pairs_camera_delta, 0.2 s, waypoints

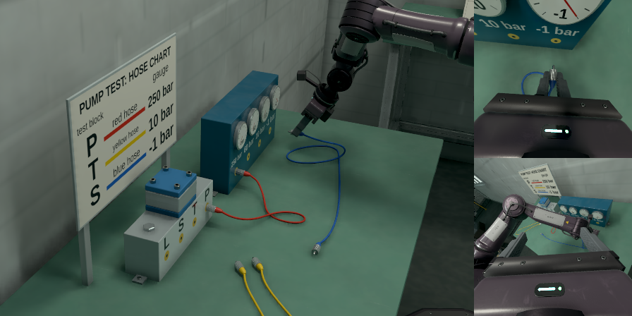R 429 -451 1707, -76 62 -18, -29 -8 95, 110. L 173 -79 1946, -51 67 54, 35 -42 84, 14. Base. Camera 887, 4 -89 -46

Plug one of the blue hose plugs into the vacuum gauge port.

R: position x=+0 y=+0 z=-1 rotation rx=+0.1 ry=+0.0 rz=-0.1 | L: position x=-12 y=+5 z=+7 rotation rx=+0.4 ry=+0.0 rz=+0.0 grip=-14 | base forward=+0 left=+0 turn_left=+0.0
